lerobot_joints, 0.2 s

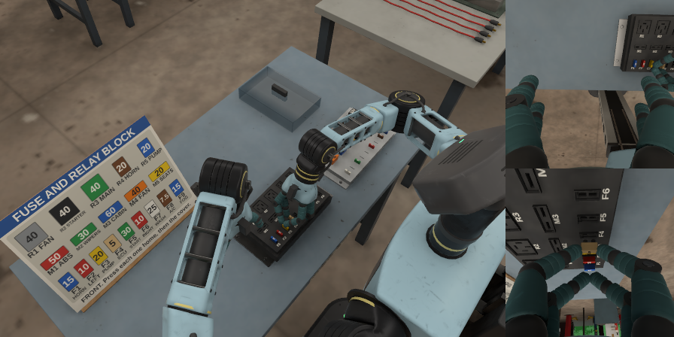R joints 68 36 -72 120 -97 77 81, 368 15 89, -3 46 -89, -100 1 4, 14, tips 19 -15 130, 19 15 131, -19 7 128, -19 -7 128. L joints 121 57 -92 117 -64 103 -27, 379 203 254, 0 0 -100, 0 -100 0, 112, tips 19 66 131, 19 -66 131, -19 -66 131, -19 66 131. Torso joints 696. Base. Camera 96 441 1026, 39 -42 -82, -75 -66 -2
{"right_j1.pos": 67.9, "right_j2.pos": 35.8, "right_j3.pos": -71.6, "right_j4.pos": 120.4, "right_j5.pos": -96.7, "right_j6.pos": 76.6, "right_j7.pos": 81.4, "right_grip.pos": 13, "right_thumb_x.pos": 18.7, "right_thumb_y.pos": -15.5, "right_thumb_z.pos": 130.3, "right_index_x.pos": 18.6, "right_index_y.pos": 15.1, "right_index_z.pos": 130.6, "right_middle_x.pos": -18.6, "right_middle_y.pos": 7.0, "right_middle_z.pos": 127.8, "right_ring_x.pos": -18.6, "right_ring_y.pos": -6.8, "right_ring_z.pos": 128.0, "left_j1.pos": 121.3, "left_j2.pos": 57.0, "left_j3.pos": -92.4, "left_j4.pos": 116.8, "left_j5.pos": -63.6, "left_j6.pos": 103.3, "left_j7.pos": -27.4, "left_grip.pos": 100, "left_thumb_x.pos": 18.6, "left_thumb_y.pos": 66.1, "left_thumb_z.pos": 131.0, "left_index_x.pos": 18.6, "left_index_y.pos": -66.0, "left_index_z.pos": 131.1, "left_middle_x.pos": -18.6, "left_middle_y.pos": -66.0, "left_middle_z.pos": 131.1, "left_ring_x.pos": -18.6, "left_ring_y.pos": 66.1, "left_ring_z.pos": 131.0, "t1.pos": 695.9, "forward.pos": 0.0, "left.pos": 0.0, "turn_left.pos": 0.0}

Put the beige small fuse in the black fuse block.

{"right_j1.pos": 67.3, "right_j2.pos": 36.0, "right_j3.pos": -72.1, "right_j4.pos": 120.2, "right_j5.pos": -97.5, "right_j6.pos": 76.1, "right_j7.pos": 81.0, "right_grip.pos": 0, "right_thumb_x.pos": 18.7, "right_thumb_y.pos": -4.5, "right_thumb_z.pos": 126.3, "right_index_x.pos": 18.6, "right_index_y.pos": -2.9, "right_index_z.pos": 123.5, "right_middle_x.pos": -18.6, "right_middle_y.pos": -3.0, "right_middle_z.pos": 123.8, "right_ring_x.pos": -18.6, "right_ring_y.pos": 3.2, "right_ring_z.pos": 124.0, "left_j1.pos": 121.3, "left_j2.pos": 57.0, "left_j3.pos": -92.4, "left_j4.pos": 116.8, "left_j5.pos": -63.6, "left_j6.pos": 103.3, "left_j7.pos": -27.4, "left_grip.pos": 100, "left_thumb_x.pos": 18.6, "left_thumb_y.pos": 66.1, "left_thumb_z.pos": 131.0, "left_index_x.pos": 18.6, "left_index_y.pos": -66.0, "left_index_z.pos": 131.1, "left_middle_x.pos": -18.6, "left_middle_y.pos": -66.0, "left_middle_z.pos": 131.1, "left_ring_x.pos": -18.6, "left_ring_y.pos": 66.1, "left_ring_z.pos": 131.0, "t1.pos": 695.9, "forward.pos": 0.0, "left.pos": 0.1, "turn_left.pos": 0.0}
